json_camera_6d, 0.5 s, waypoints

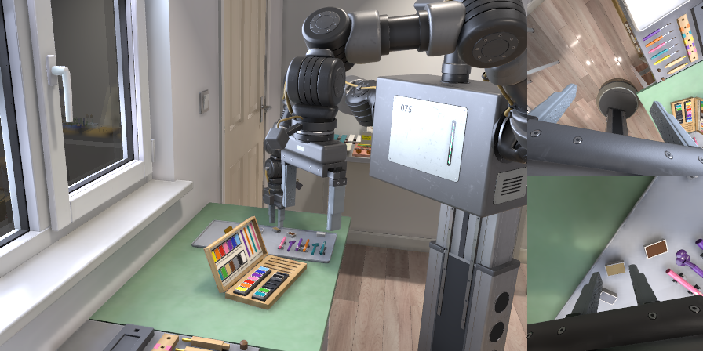R 46 170 1906, -2 96 29, 58 25 -78, 41. L 76 56 848, -2 96 29, -53 -25 81, 110. Base. Camera 756, 2 -96 -29
{"right": {"position": [0.046, 0.170, 1.906], "rotation": [0.816, -0.156, 0.557, 0.578, 0.247, -0.777], "gripper": 0.041}, "left": {"position": [0.076, 0.056, 0.848], "rotation": [-0.848, 0.140, -0.512, -0.530, -0.255, 0.809], "gripper": 0.110}, "base": [0.000, 0.000, 0.000]}

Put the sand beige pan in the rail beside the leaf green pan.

{"right": {"position": [0.046, 0.188, 1.911], "rotation": [0.820, -0.149, 0.552, 0.572, 0.242, -0.784], "gripper": 0.041}, "left": {"position": [0.076, 0.056, 0.848], "rotation": [-0.848, 0.139, -0.512, -0.530, -0.255, 0.809], "gripper": 0.110}, "base": [0.000, 0.000, 0.000]}
